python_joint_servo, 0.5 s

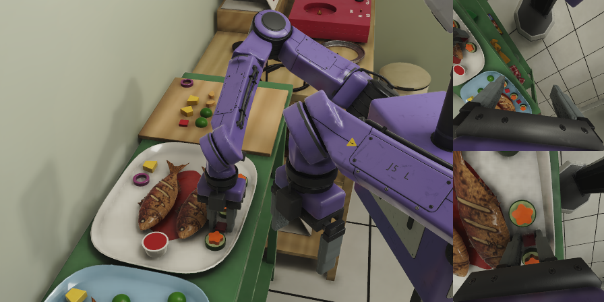R joints 123 45 54 118 -50 -83 24, 434 -163 19, 0 0 -100, -89 46 0, 31. L joints 155 41 62 111 -3 -114 119, 370 139 266, 0 0 -100, -37 93 0, 94. Torso joints 769. Base. Camera 589 638 844, -16 -78 -61, -98 21 0
right.servo_j([2.149, 0.783, 0.948, 2.064, -0.877, -1.455, 0.427])
right.gripper.move(0.031)
left.servo_j([2.707, 0.710, 1.077, 1.941, -0.059, -1.985, 2.072])
left.gripper.move(0.094)
torso.move(0.769)
base.move(0.000, 0.000, 0.000)

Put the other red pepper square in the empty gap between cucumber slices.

right.servo_j([2.192, 0.799, 0.964, 2.063, -0.815, -1.508, 0.426])
left.servo_j([2.707, 0.711, 1.077, 1.943, -0.060, -1.984, 2.072])
